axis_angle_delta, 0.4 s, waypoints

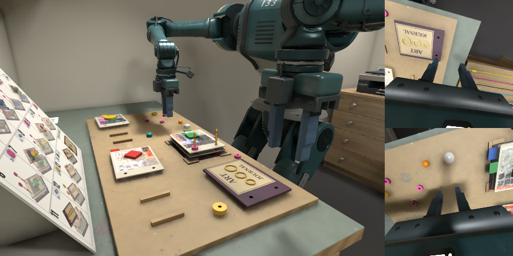R 380 -121 877, 1 0 -100, -1 100 0, 30. L 365 398 942, 0 0 -100, 1 100 0, 48. Base. Camera 664 649 1097, -42 -85 -32, -90 45 -1

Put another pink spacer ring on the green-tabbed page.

right position: -0.8 -9.0 -2.6; rotation: -0.82 0.56 -0.14 0.2
left position: 0.0 0.0 0.0; rotation: 0.99 0.17 0.01 0.1
base: 0.0 0.0 0.0
